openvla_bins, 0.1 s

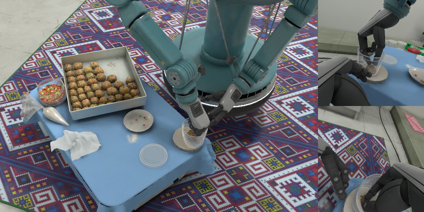R 112 71 1045, -10 46 88, 53 77 -35, 0, tips 15 38 124, 16 56 125, 6 44 71. L 154 15 1120, -78 36 51, 12 -71 69, 95, tips 15 8 124, 21 -102 125, 4 -102 126. Camera 851, 2 -70 -72

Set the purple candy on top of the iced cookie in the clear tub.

128 128 128 128 128 128 0 128 128 128 128 128 128 128 128 128 128 128 128 128 128 128 253 128 128 128 128 128 128 128 128 128
